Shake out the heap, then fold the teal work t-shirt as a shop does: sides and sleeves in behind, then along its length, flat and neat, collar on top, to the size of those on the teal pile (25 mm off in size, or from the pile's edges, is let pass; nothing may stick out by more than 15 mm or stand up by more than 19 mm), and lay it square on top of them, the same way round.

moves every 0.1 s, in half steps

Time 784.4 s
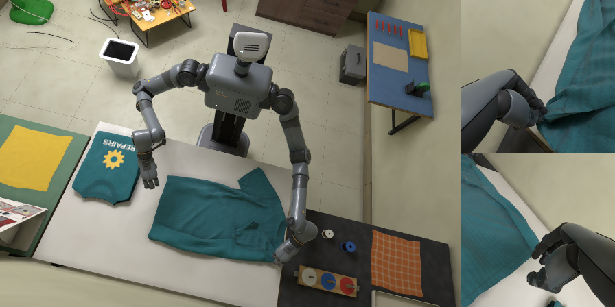C567 R452795332504598483521482404023t516527624i525567625m506567625r486567621e428783446 L597819249494594467575526560000t512458623i523453624m506448627r487453621e626781365

L500502496488502511500i498523487
L502504496488500511500
L501504497488500511500
L499506498489500513500
L502508499489500513500
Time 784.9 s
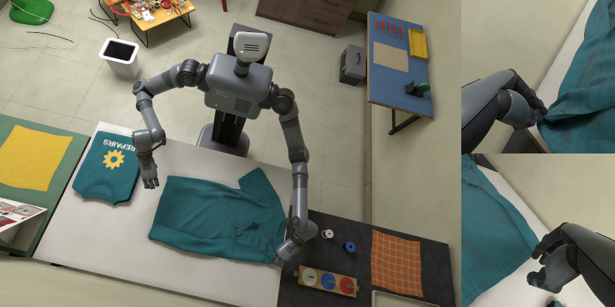C567 R452795332504598483521482404023t516527624i525567625m506567625r486567621e428783446 L596819248484589458573539557000t512457623i523453624m506448626r487453621e625785368

L503508501492500509500t511466479
L500504500494500506500t510469480i499515491
L500502500i499514491
Lt505508503i501490504m500503497r500496500
Lt505507503i501488504
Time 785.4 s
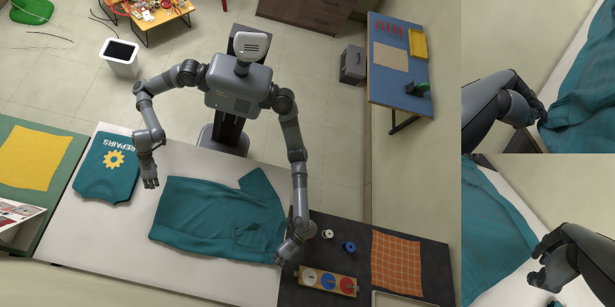C567 R452795332504598483521482404023t516527624i525567625m506567625r486567621e428783446 L596820247479586453570547554000t512452621i523460621m506445627r487452621e625786369

Lt507486494i500500499m500510494
Lt509471484i499510494m500515492
Lt508475486i499508495m500514493
Lt506484492i500503499m500512495
Lt504491496i500499501m500510496
Lt503499499i500495503m500507497
Lt502506502i501492504m500505498
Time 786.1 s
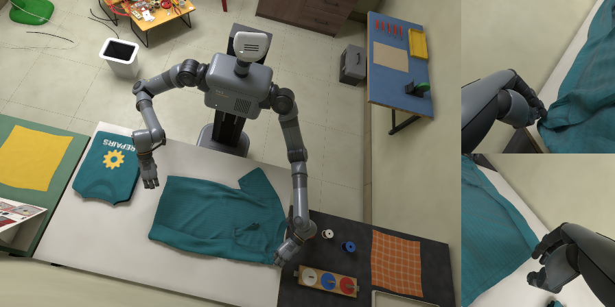C567 R452795332504598483521482404023t516527624i525567625m506567625r486567621e428783446 L596821247479586453570547554000t512451620i523458622m506443627r487449621e625786369

Lm500504498
Lt501503501
Lt501504501i501493503m500503499
hold
hold
L500502500t500503500
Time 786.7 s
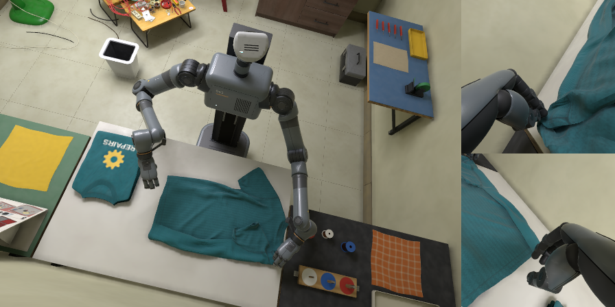C567 R452795332504598483521482404023t516527624i525567625m506567625r486567621e428783446 L596820247479586453570547554000t512453620i523457622m506444627r487449621e625786369

L501504502
L501506502
L501508502t500503501i501492503
L501510502t501502501i500495502m500507498r500504500
L502510503t503489496i500505498m500511496
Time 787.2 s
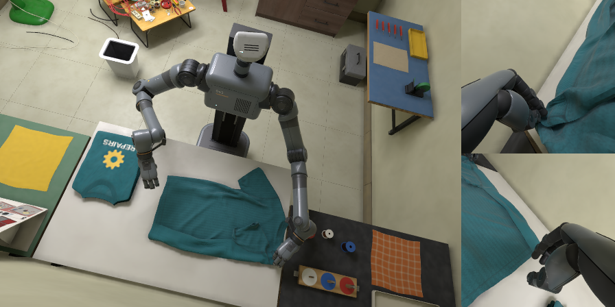C567 R452795332504598483521482404023t516527624i525567625m506567625r486567621e428783446 L597822248479586453570547554000t511454620i523456622m506445627r487450621e624787369

L502508503501500502500t506475487i499513493m500516493
L501504502t508467481i499517490m500518490
L500502500t509469482
hold
Li499511493m500520489
Lt510472482
Lt510472483
hold
Lt510475486i499508495m500517491r500498500
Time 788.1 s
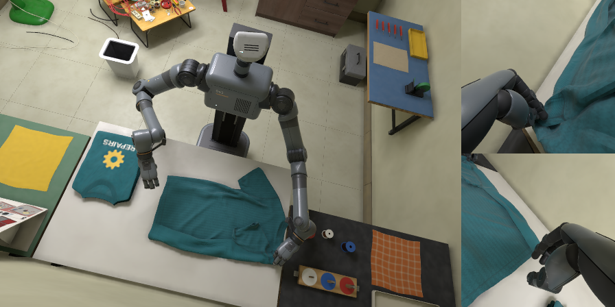C567 R452795332504598483521482404023t516527624i525567625m506567625r486567621e428783446 L597824248478586453569547554000t511449619i523463619m506444628r487453621e624787370

Lt507493496i501493502m500506494r499492500
Lt503515503i502477506m500492499r498480502
Lt501523504i502475506m500490498r499487500
Li502480504m500492498r499492499
Lt505516504i501485502r500496499
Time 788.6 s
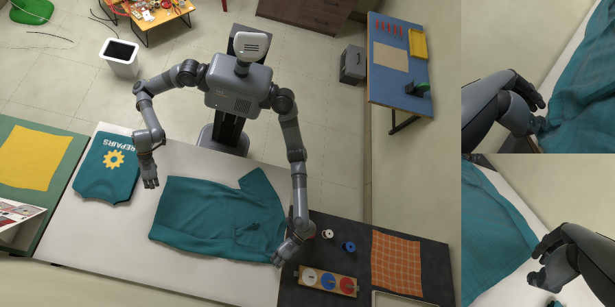C567 R452795332504598483521482404023t516527624i525567625m506567625r486567621e428783446 L597824248478586453569547554013t513467622i525441625m506435625r486437621e624787370

Lt504506501
hold
Li500498500
hold
Lt501501500
hold
Lt501502500
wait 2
Lt500501501
L501498502
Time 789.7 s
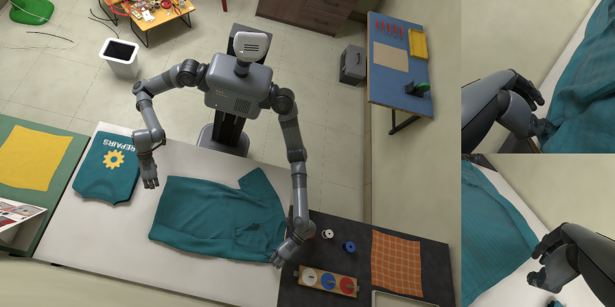C567 R452795332504598483521482404023t516527624i525567625m506567625r486567621e428783446 L597824248478586453569547554024t517474624i525433625m506433624r486433621e624787370

L501486506
L503474510t499500500
L501466513504492500500t499499500
L500464516509484499500
L495468519514478501500
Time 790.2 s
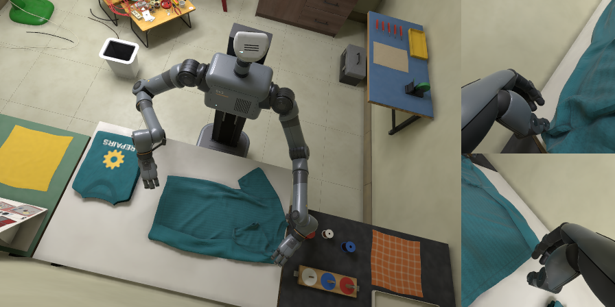C567 R452795332504598483521482404023t516527624i525567625m506567625r486567621e428783446 L598816252482588456565544562023t517473624i525433625m506433624r486433621e628788374

L492472518520474502500
L487476517522472501500
L484480516520470502500
L482482517520470502500
L481484515522472501500
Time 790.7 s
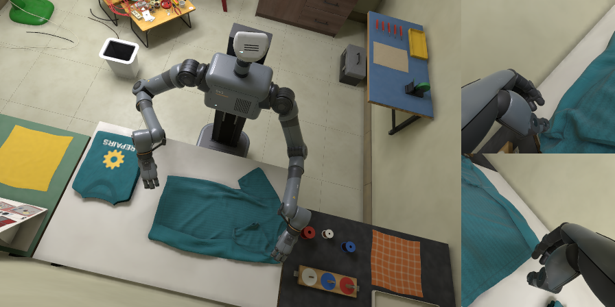C567 R452795332504598483521482404023t516527624i525567625m506567625r486567621e428783446 L594811256490594469546532583023t517473624i525433625m506433624r486433621e627791376

L483486514522470501500
L485492513520470502500
L486496515515468503500
L486496515510466501500
L487498514509466499500
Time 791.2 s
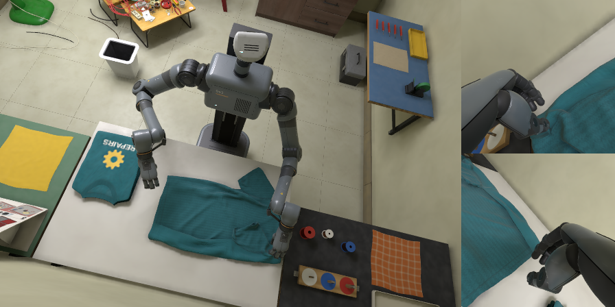C567 R452795332504598483521482404023t516527624i525567625m506567625r486567621e428783446 L590809261496598483515518597023t517473624i525433625m506433624r486433621e621793375

L486496512508466502500
L486496512508466502500
L486500512510466501500
L486500512510464501500
L488498511507464500500
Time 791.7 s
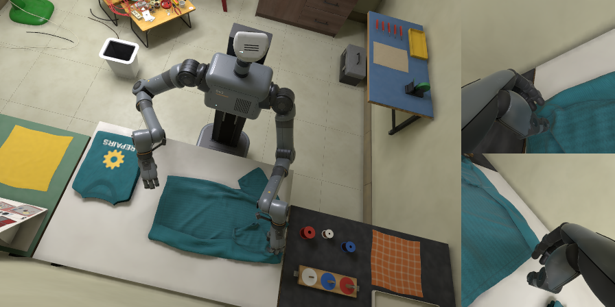C567 R452795332504598483521482404023t516527624i525567625m506567625r486567621e428783446 L587808265499599490481510598023t517473624i525433625m506433624r486433621e612795373

L488500511509466499500
L486500512510466501500
L486498512510466501500
L487498510507468500500
L491500508507474500500
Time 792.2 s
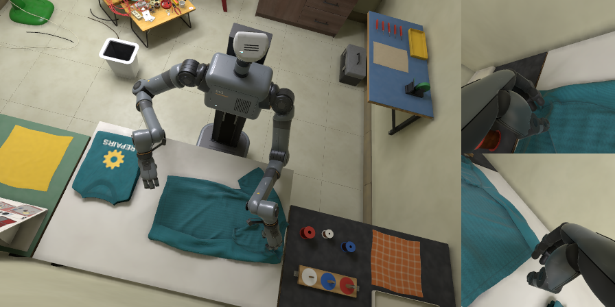C567 R452795332504598483521482404023t516527624i525567625m506567625r486567621e428783446 L583807268500600497451502587023t517473624i525433625m506433624r486433621e603794369

L494502506505482501500
L497500502503492501500
L498500501502498499500
hold
L500500500
Lt500502499i500498500m500498500r500498500
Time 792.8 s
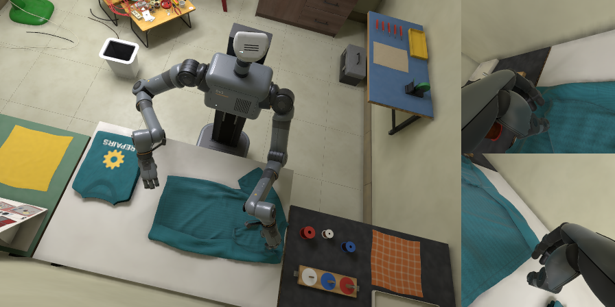C567 R452795332504598483521482404023t516527624i525567625m506567625r486567621e428783446 L583808269500600500446500584023t517473624i525433625m506433624r486433621e601793367

L497506502500504500500r500497500
L490512503500508500500t500502500i500498500m500498500
L485518506500510500500
L483524510500512500500
L483526510500514500500
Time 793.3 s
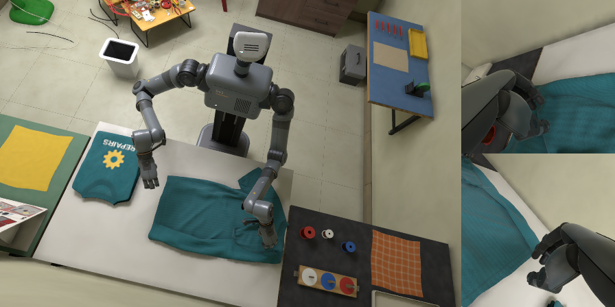C567 R452795332504598483521482404023t516527624i525567625m506567625r486567621e428783446 L579812271501600500454500589028t516475624i526431625m506431624r485431621e601795370

L485528511500516500500
L485526511498516501500
L488528511501514502500
L492530509501510502500
L493534508
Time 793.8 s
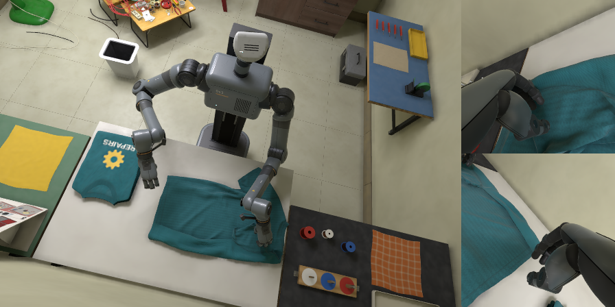C567 R452795332504598483521482404023t516527624i525567625m506567625r486567621e428783446 L576820273500600500465500594028t516475624i526431625m506431624r485431621e603799375

L493530511
L495524515
L493514520
L491504524
L491502528e509508516
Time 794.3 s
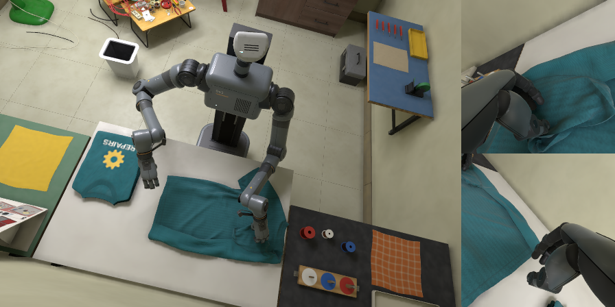C567 R452795332504598483521482404023t516527624i525567625m506567625r486567621e428783446 L574824278499600500465500594028t516475624i526431625m506431624r485431621e603802379

L488500532
L489502534
L488500535
L488500532
L487500530
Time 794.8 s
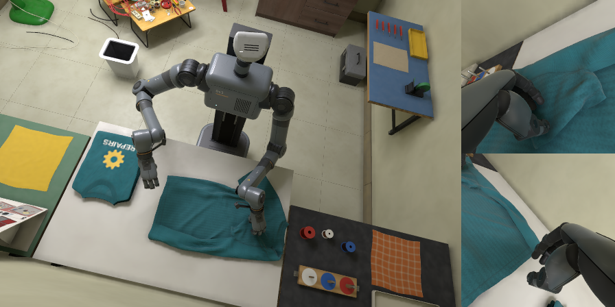C567 R452795332504598483521482404023t516527624i525567625m506567625r486567621e428782446 L571825287499600499465500594028t516475624i526431625m506431624r485431621e604805385

L487502530
L490502531
L490500531
L490500531
L488500532
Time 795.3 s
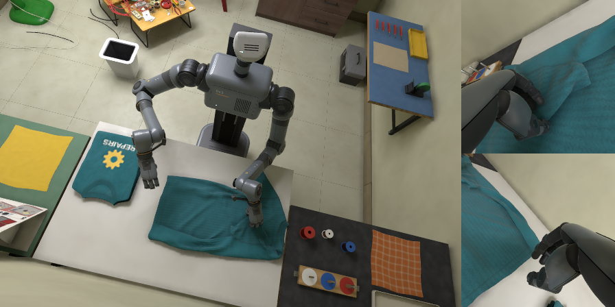C567 R452795332504598483521482404023t516527624i525567625m506567625r486567621e428783446 L568825296499600499465500594028t516475624i526431625m506431624r485431621e604807391

L488500532
L487498530
L489496529
L493494525
L496490521502496499500
